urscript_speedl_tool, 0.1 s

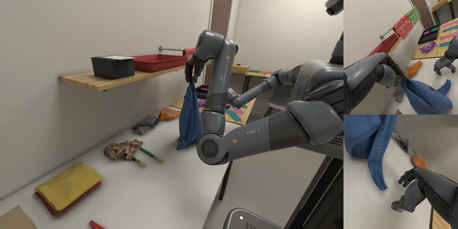R 250 485 894, 1 100 0, -96 1 29, 57, tips 17 10 124, 27 84 125, 6 84 124, -16 84 121. L 109 167 723, -5 97 25, 22 25 -94, 0, tips 13 -47 121, 23 -43 122, 6 -56 129, -13 -47 121. Base. Camera 1317, 1 43 90, 100 -2 0

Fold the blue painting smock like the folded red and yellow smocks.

speedl(in_tool([0.001, -0.003, -0.013, 0.00, 0.00, 0.00]), a=5) # right
rq_move(102) # right
set_thumb([0.000, 0.000, 0.000]) # right
set_index([0.000, 0.000, 0.000]) # right
set_middle([0.000, 0.000, 0.000]) # right
set_ring([0.000, 0.000, 0.000]) # right
speedl(in_tool([0.000, 0.000, 0.000, 0.00, 0.00, 0.00]), a=5) # left
rq_move(255) # left
set_thumb([0.000, 0.000, 0.000]) # left
set_index([0.000, 0.000, 0.000]) # left
set_middle([0.000, 0.000, 0.000]) # left
set_ring([0.000, 0.000, 0.000]) # left
set_base([0.000, 0.000, 0.00])
